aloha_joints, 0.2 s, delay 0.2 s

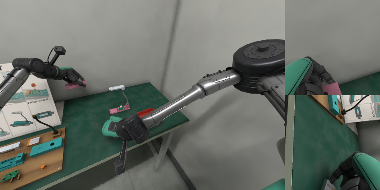R joints 118 32 -127 127 -149 48 -122, 454 -13 16, 38 -18 -91, 51 86 4, 14, tips 15 25 124, 15 64 125, 7 44 68, -10 40 60, -20 39 55. L joints 70 26 -36 71 53 -63 44, 721 120 144, 9 -58 -81, -99 -14 -1, 20, tips 15 -22 124, 15 -69 126, 6 -45 62, -10 -44 56, -22 -42 51. Torso joints 204. Base. Camera 165 -27 446, 76 -26 -60, -29 -96 5
[1.219, 0.451, -0.636, 1.245, 0.933, -1.106, 0.764, 0.21, 0.015, -0.022, 0.124, 0.015, -0.069, 0.126, 0.006, -0.045, 0.062, -0.010, -0.044, 0.056, -0.022, -0.042, 0.051, 2.061, 0.563, -2.210, 2.217, -2.599, 0.839, -2.137, 0.14, 0.015, 0.025, 0.124, 0.015, 0.064, 0.125, 0.007, 0.044, 0.068, -0.010, 0.040, 0.060, -0.020, 0.039, 0.055, 0.204, 0.000, 0.000, 0.000]

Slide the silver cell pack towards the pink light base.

[1.219, 0.451, -0.635, 1.245, 0.933, -1.106, 0.764, 0.06, 0.017, -0.046, 0.117, 0.018, -0.046, 0.118, 0.006, -0.045, 0.062, -0.010, -0.044, 0.056, -0.022, -0.042, 0.051, 2.070, 0.546, -2.196, 2.201, -2.565, 0.853, -2.133, 0.00, 0.016, 0.039, 0.120, 0.017, 0.051, 0.121, 0.007, 0.044, 0.064, -0.010, 0.041, 0.057, -0.021, 0.040, 0.052, 0.204, 0.000, 0.000, 0.000]
